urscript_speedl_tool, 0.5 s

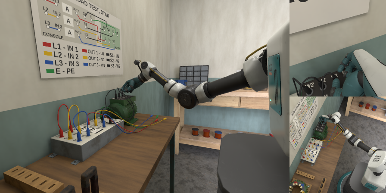R -139 125 897, -59 71 -39, -53 2 84, 7, tips 18 31 108, 18 63 108, 6 44 73, -10 41 63, -22 40 57. Base. Camera 306, 0 17 99, 100 2 0

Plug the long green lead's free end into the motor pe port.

speedl(in_tool([-0.032, -0.020, -0.067, 0.03, -0.27, -0.24]), a=5)
rq_move(233)
set_thumb([0.001, 0.005, -0.002])
set_index([0.001, -0.007, 0.000])
set_middle([0.000, 0.000, 0.000])
set_ring([0.000, -0.002, 0.004])
set_little([0.000, 0.000, 0.002])
set_base([0.000, 0.000, 0.002])
